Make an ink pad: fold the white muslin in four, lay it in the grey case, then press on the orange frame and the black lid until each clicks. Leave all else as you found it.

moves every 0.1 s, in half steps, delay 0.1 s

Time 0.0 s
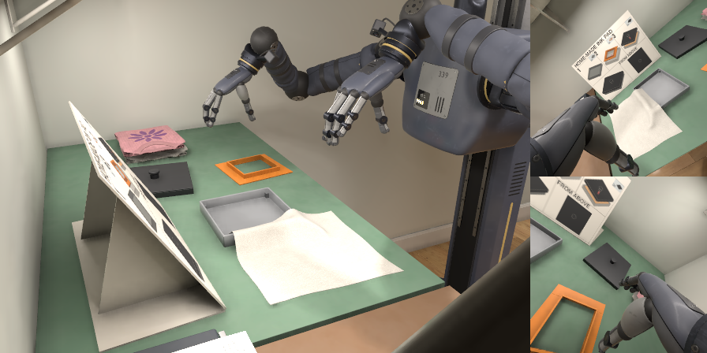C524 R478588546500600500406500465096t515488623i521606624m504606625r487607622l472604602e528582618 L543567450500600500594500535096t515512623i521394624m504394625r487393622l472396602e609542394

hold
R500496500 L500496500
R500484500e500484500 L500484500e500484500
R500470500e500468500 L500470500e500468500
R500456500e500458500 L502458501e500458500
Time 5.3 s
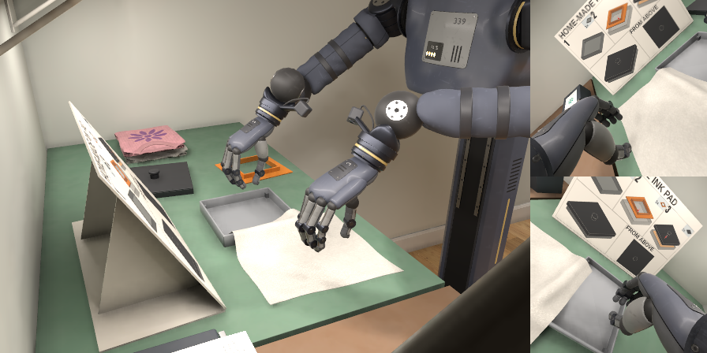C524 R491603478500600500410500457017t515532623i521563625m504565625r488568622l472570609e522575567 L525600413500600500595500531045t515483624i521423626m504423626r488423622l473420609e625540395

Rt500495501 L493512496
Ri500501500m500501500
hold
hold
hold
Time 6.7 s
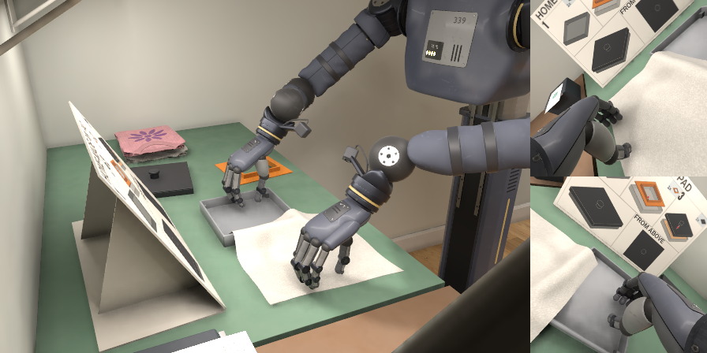C524 R491614478500600500410500457025t515527625i521567625m504567626r488568622l472570609e524578569 L524617413500600500595500530045t515483624i521423626m504423626r488423622l473420609e623548397

L500512500
L502512501m500499500
Lt500499500
Li500499500
hold
Lt501498501
hold
Rl500500499 L502508501i500498500m500499501
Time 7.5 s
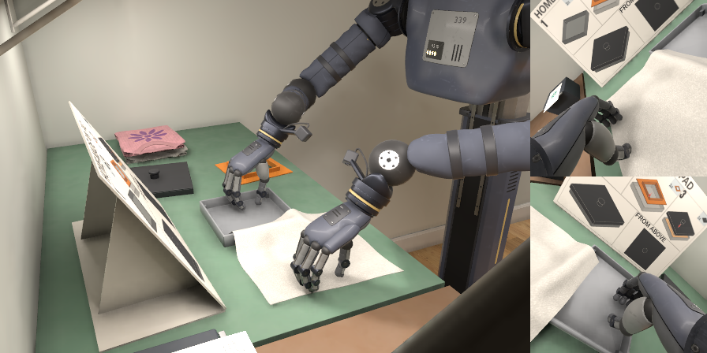C524 R491615478500600500410499457025t515527625i521567625m504567626r488568622l472570609e525579569 L524618413499600500595501530045t515484624i521424625m504423625r488423622l473420609e623549398

R500500500 L503506499i500499500
R495500509 L502506494
R492500519 L506506487i500501500
R488500526l500500501 L508506481
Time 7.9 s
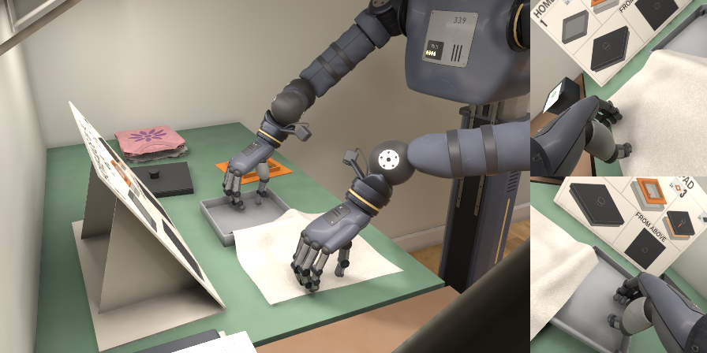C524 R491615479500600500410500457025t515527625i521567625m504567626r488568622l472569608e525579570 L524617412500600500595500530045t515484625i521423625m504423625r488423622l473420609e623549398

R487500529 L509506478
R486500533 L510506474t497499499
R486500533 L512506474t496500499
R486500533 L512506476t495500499
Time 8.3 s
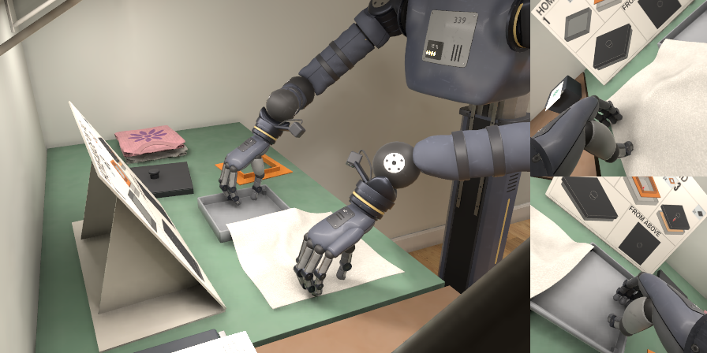C524 R489615485500600499410500457025t515527625i521567625m504567626r488568622l472570609e524578576 L525617409500600500595500530044t518482625i521423625m504423626r488423622l473420609e625548397

R486500531 L510506476
R487500527e494488525 L510506476t497501500m499499500
R489498522 L511506478t498501500
R495488511
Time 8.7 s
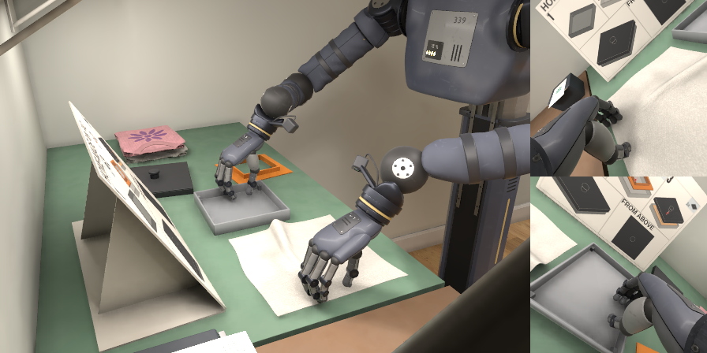C524 R485615492500600499410500457025t515527625i521567625m504567626r488568622l472569609e524577582 L527618405499600500595501530044t514482624i521423625m505423625r488423622l473420609e627547396

R500476500t500496500i500504500m500504500r499503500l500504500 Lm499500500
R507456483t500490500i500510500m500510500r500507500l500510500 Lt499502500
R516446469r500509500
R529458446
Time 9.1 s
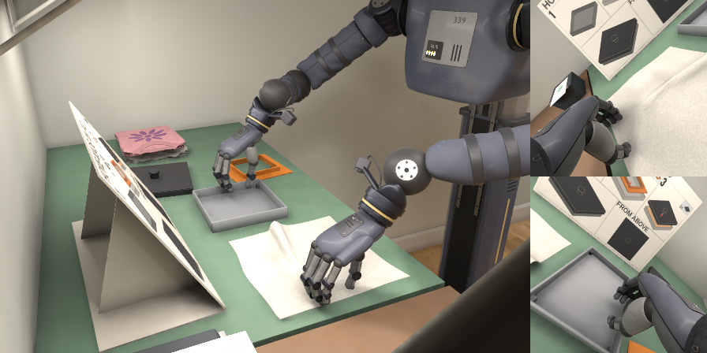C524 R485610493500600499410500457034t515523625i521571625m504572626r487571622l472574610e523575582 L527618404499600500595501530044t515482624i521423625m504423625r488423622l473420609e627547396

R540478425 Lt499502501m499500501
R546490414
R546494414
R548494414e506498418 L504506495t498503500
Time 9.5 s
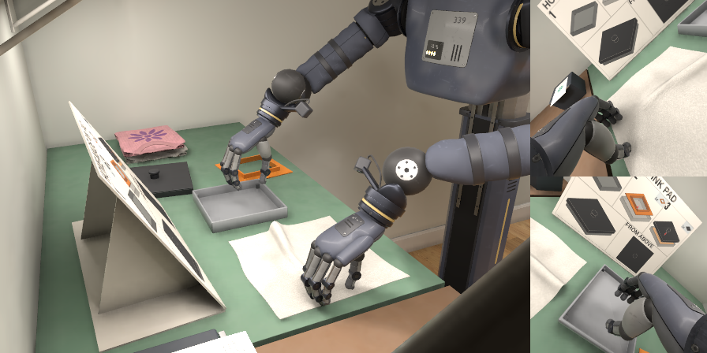C524 R493604478500600499410500457044t515517625i521577625m504577626r487577622l472579609e522575568 L527617404499600500595501530044t515482624i521423625m503423625r488423622l473420609e627547396

R547494416 Le496494499
R544494419500498500500 Lm500499500
R540496426
R529498446
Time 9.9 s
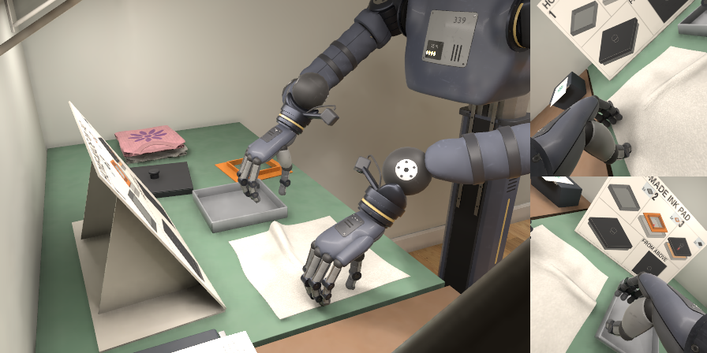C524 R503602460500600500410500457045t515517625i521577625m504577626r487577622l472579609e525575550 L527617404499600500595501530045t515483624i521423625m503424625r488423622l473420609e627546396

R517498465 Lm500499500
R507498485
R503500497
Lm501499501
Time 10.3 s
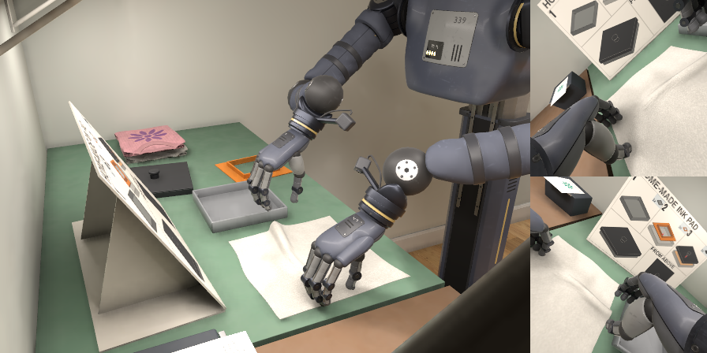C524 R508602452500600500410500456045t515517625i521577625m504577626r487577622l472579609e527574542 L528618404499600500595501530045t515483624i521423625m504423625r488423622l473420609e627546396

hold
R499502497t500504500i500496500m500495500r500496500l500497500
R499512497t501510498m500497499l500496500
R499526496500498500500t500503500m500497500l500498500
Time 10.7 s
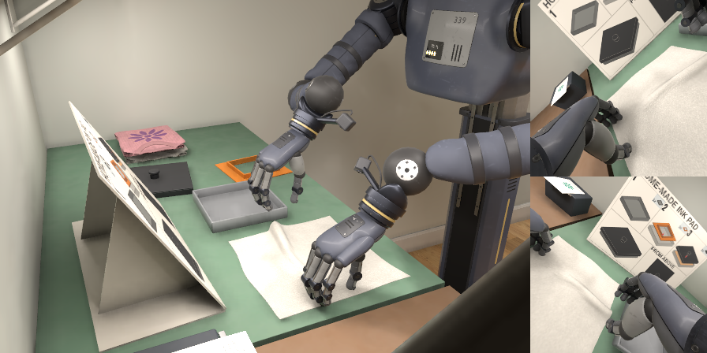C524 R508602452500600499410500456040t515519624i521574625m504574626r487575622l472578609e527574542 L528617403499600500595501530045t515483624i521423625m505423625r488423622l473420609e627546396

R497546495500496500500t500508498i500496499m500498499l500498500 Lt498502500
R496556492500494500500t501516497i500491498m500495499 Lm499499500
R497552495t500497501i500501500m500499500
R499540496i500504501m500501501
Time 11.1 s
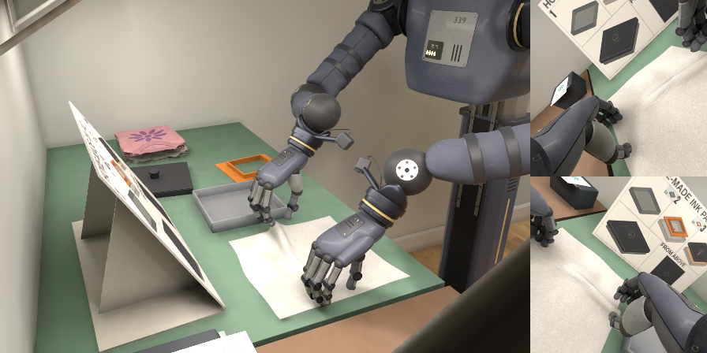C524 R507612451500600500411500454021t516533622i521567624m504570624r487573622l472575609e529577543 L528618403499600500595501530045t515483624i521423625m504423625r488423622l473420609e627546396

R499530497
R500524500i500501500
R500514500t500499500
Re496496501
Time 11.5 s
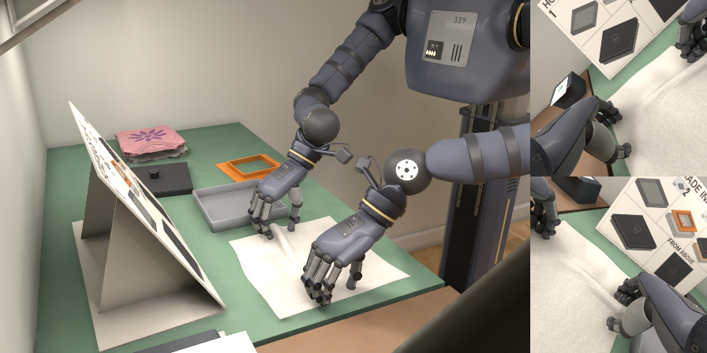C524 R507617451500600499412500453035t515521625i521572625m504572625r487573622l472575609e531579543 L528618404499600500595501530045t515483624i521423625m504423625r488423622l473420609e627546396

hold
Rm500501500
Lt499502500
R500508500
hold
R500506500 Lm500500501
R500504500t500504500i500497500m500497501r500495500l500496500 L501504498t500497500i500504500m500504500r500504500l500503500
R500502500t500505500i500496500m500496500 Lt500496500i500505500m500505500r500505500l500504500
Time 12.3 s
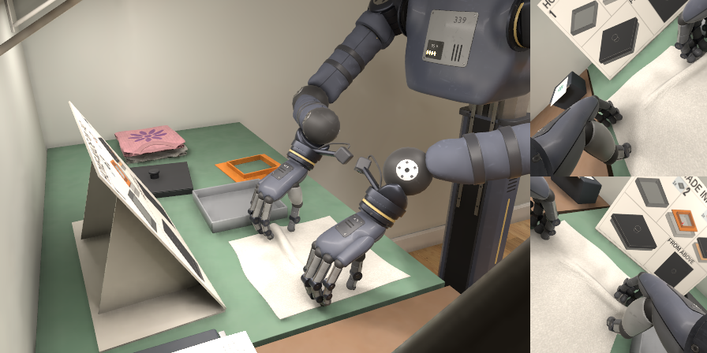C524 R507617451500600499411500454035t515521624i521572625m504572625r487573622l472575609e530578543 L528618404499600500595501530045t515483624i521423625m504423625r488423622l473420609e627546396

Rt500505500i500496500m500495500r500494500l501495500 Lt500495500i500505500m500505500r500505500l500504500
Rt500505500i500496500m500495500r500494500l501495500 Li500505500m500505500r500505500l500504500
Rt500505500i500496500m500495500r500494500l500495500 Lt500495500i500505500m500505500r500505500l500504500
Rt500506500i500496500m500495500r500494500l500495500 Lt500495500i500505500m500506500r500505500l500504500
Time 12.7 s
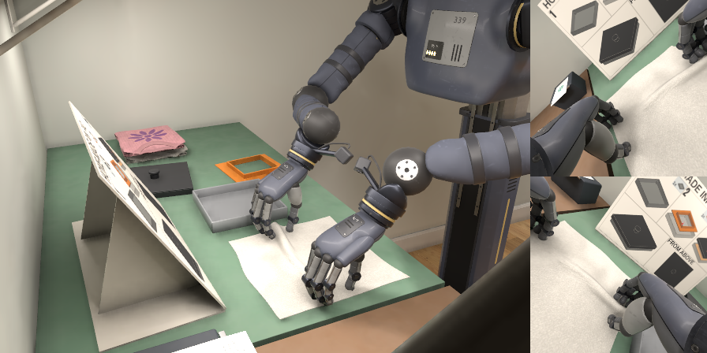C524 R507617451500600499411500453027t515525625i521567625m504568625r487566622l473569610e530578543 L528617403499600500595501530038t515481624i521430625m504426626r488429622l472425609e627546396

Rt500505500i500496501m500494500r500494500l500494500 Lt500495500i500505500r500505500l500505500
Rt500505500i500496501m500494500r500494500l500494500 Lt500495500i500505500m500501499r500505500l500505500
Rt500506500i500494500m500494500r500494500l500494500 Lt500495500i500505500r500505500l500505500
Rt500506499i500492499m500499499r500494500l500494500 Lt500495500i500505500r500505500l500506500
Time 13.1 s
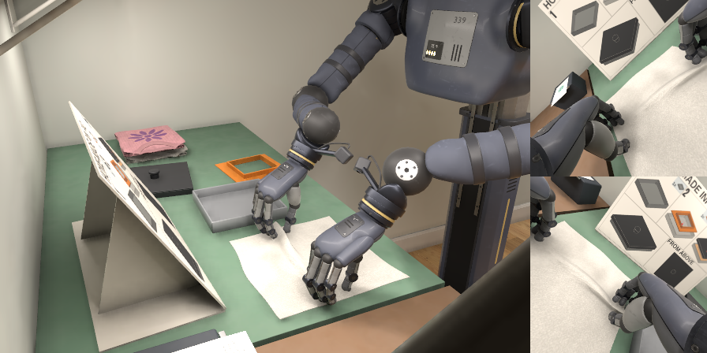C524 R507617450500600499411500453017t515531625i521562626m504564626r487558622l472562610e530578543 L527617403499600500595501530028t515476625i521436625m504428626r488435622l472431609e627546396

Rt500506499i500493499r500494500l500494500 Lt500494500i500505500r500505500l500506500
Rt500505500i500494500r500494500l500494500 Lt500494500i500505500r500505500l500506500
Ri500495500r500494499l500494500 Lt500493500i500506500r500505500l500506500
Rt500505500i500494499l501495499 Lt500498499i500506500r500505500l500506500
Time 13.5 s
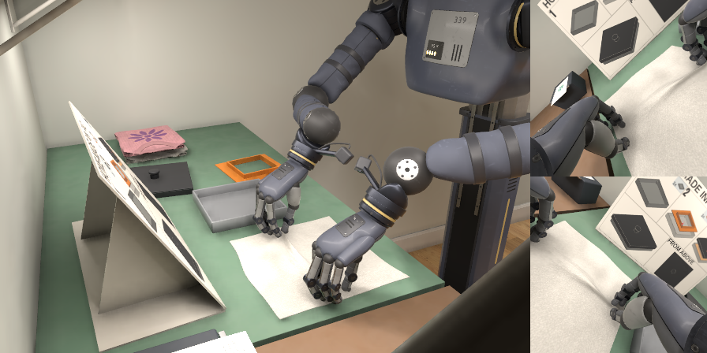C524 R507617451500600499412500453006t515538624i521555626m504564625r487551622l472554610e530578543 L528617403500600500595500530023t515473625i521442626m504428625r488442622l472439609e627546396

Rt500507499i500493498 Li500506500r500506500l500506500
Rt500507499 Li500506499r500506500l500506500
Rt500507498i499495499m500499500r500505500l500504500 Lt500496499i500504499r500501500l500503500
Rt501513495i499492497m500497499r500504500 Lt501489498i500504498m500501500r500495500l501495500
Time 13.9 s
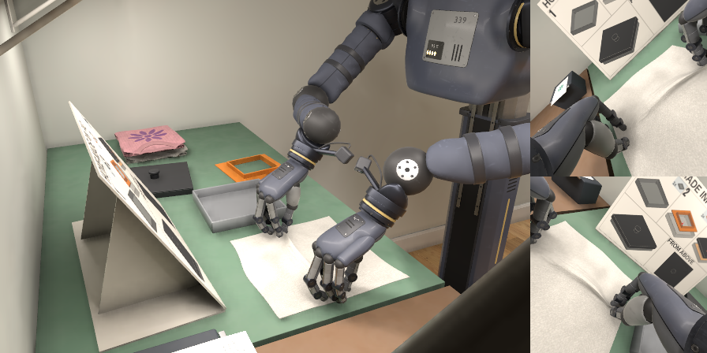C524 R508617451500600499411500453003t515539625i522553626m504563625r487547621l473549609e530578543 L528617403500600500595500530019t515473625i521449626m504428625r488449622l472446610e627546396

Rt502520492i498488495m501495498 Lt501483496i499505498m500503500
Lt502479494i499506497m500504499
Li499506497m500504499l500500499
Rm500499500 Lt502489496i500507497m500504499r500501500
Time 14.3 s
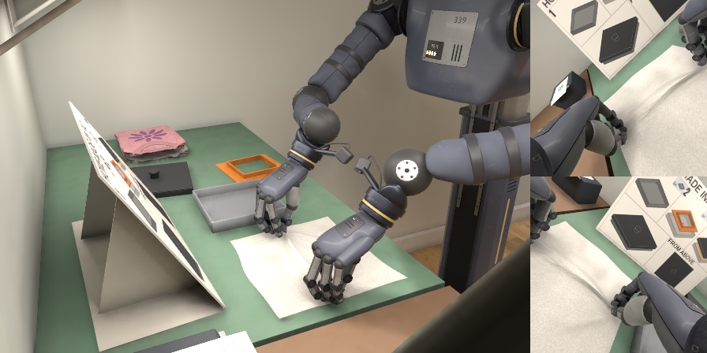C524 R508617450500600499412500453000t514542624i521553626m504559623r487551621l473553609e530578543 L528618403500600500595500530005t515462622i520452624m504430625r488444622l473442610e627546396

L502502501l500501500
Lt500501502i501502500m500502501r500506500l500504500
R497504501502500501500 Lm500502502
Lt500500501m500503501r500506499l500505500
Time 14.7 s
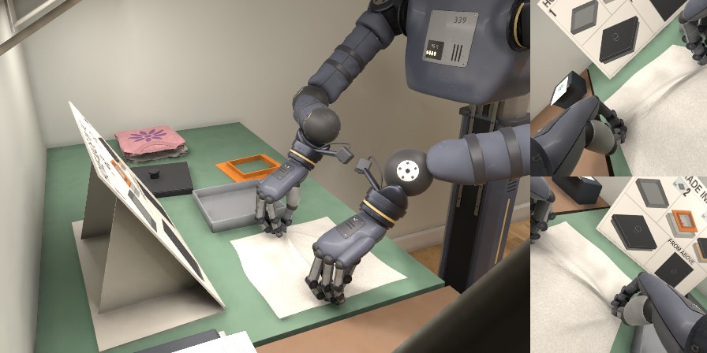C524 R508617450500600499412500453000t514542624i520553626m504558623r487551621l473553609e530578543 L528618403500600500595500530003t515461623i521452625m504434624r487446622l472444609e627546396

Lt501496500m500504500r500504499l500504500
R498500499500500500500 L498500499t501496500m500505500l500504500
Lt501495500m500505500
L500502500t501494500m500505500
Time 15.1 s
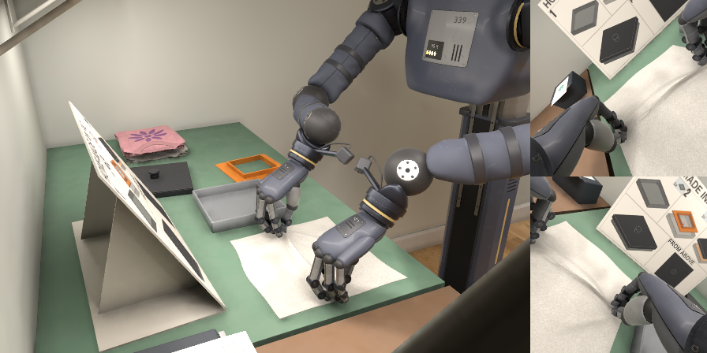C524 R508617450500600500412500453000t514542624i520553626m504558623r487551621l473553609e530578543 L528617403500600500595500530002t514462625i522452625m504437625r487453621l472450609e627546396

Lt501493500m500505500
L500502500t501492499m500505500
Lm500506500
R500502500 Lm500506500
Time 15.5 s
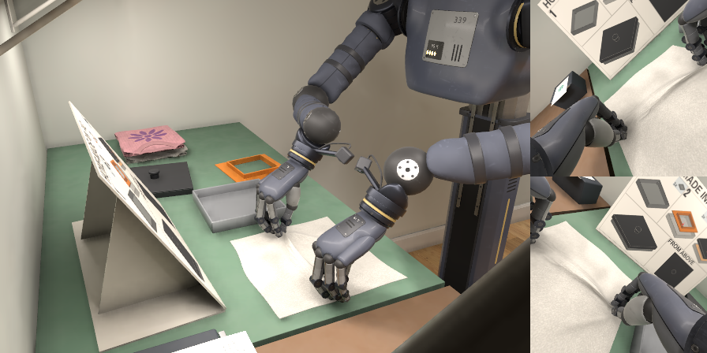C524 R508617450500600500412500453000t514542624i520553626m504558623r487551621l473553609e530578543 L528617403500600500595500530000t514460626i522451625m504443626r487453621l472451609e627546396

Lm500506500
Li499503499m500506499
Lt501490498i499504499m500501499
Lt502484495i499508497m500501498
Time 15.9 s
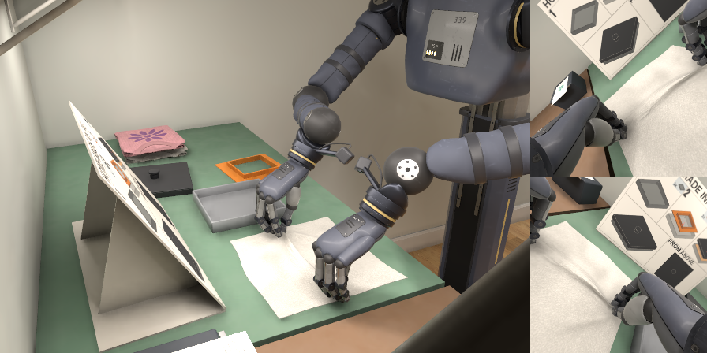C524 R508617450500600500412500453000t514542624i520553626m504558623r487551621l473553609e530578543 L528617403500600500595500530000t514460626i522450625m504450626r487453621l472451609e627546396

R500500500 Lt503477492i498511495m501503498
R498494499 L498496499t503477491i498513495
R497488501 L498486499t503479492
R497476501 L501474498
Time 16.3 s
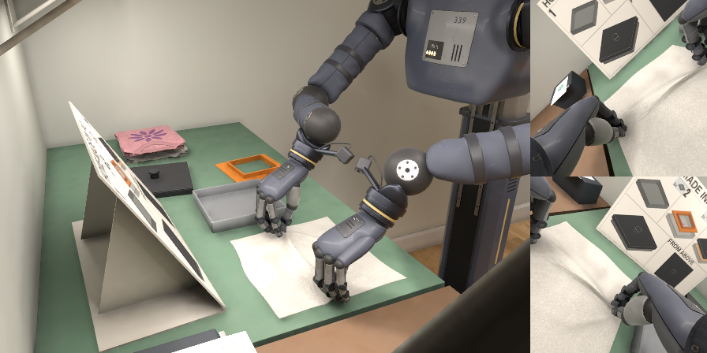C524 R508617450500600500412500453000t514543624i520554626m504558623r487551621l473553609e530578543 L528617403500600500595500530000t514455625i522449626m504450625r487453621l472451609e627546396

R499468504 L503468499
R499470502 L501470498
R499480502 L501480498
L500492500t501502500i497500500m499500500r500496500l500496500
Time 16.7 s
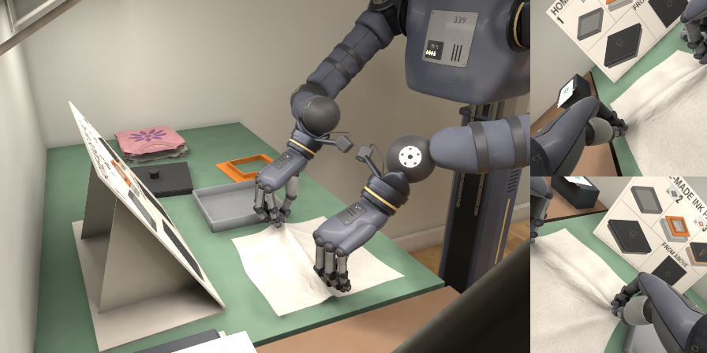C524 R507611451500600500412500453000t514543624i520554626m504558623r487551621l473553609e529576543 L528611403500600500595500530000t514454625i524450626m504449625r487453621l472451609e628543395

R500498500 Lt501503500
hold
Lt501498499
Li500502499
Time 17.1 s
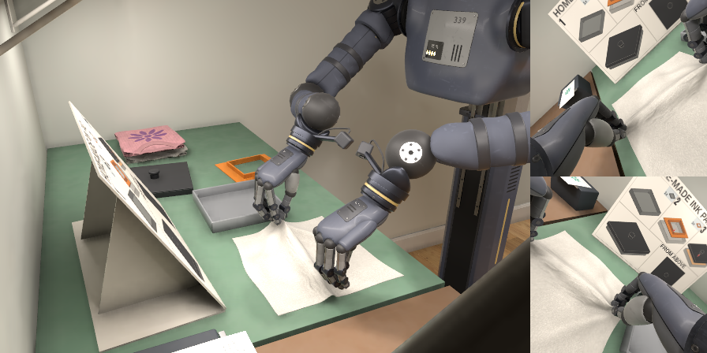C524 R507610451500600500412500453000t513543624i520554626m504558623r487551621l473553609e529576543 L528610403500600500595500530000t514458625i521449626m504449625r487449621l472447609e629543395

hold
hold
Lt501496499m501500500
Li500503499
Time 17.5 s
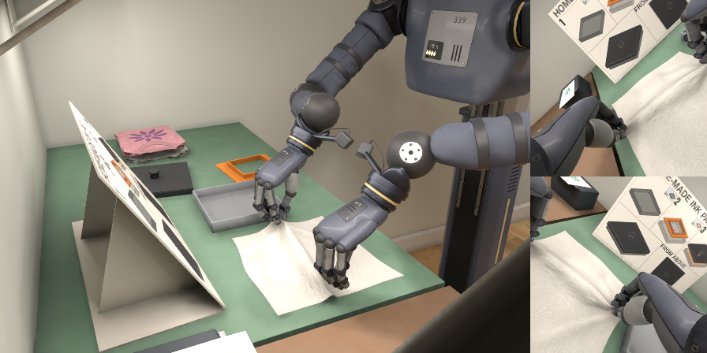C524 R507610451500600500412500453000t513543624i520554626m504558623r487551621l473553609e529576543 L528610403500600500595500530000t514457625i521448626m504449625r487449621l472447609e628543395

hold
Li500502499
hold
Lt501497498
Lm500501499
Lt501496498i499503499
Lt501497499i499502500l500499500
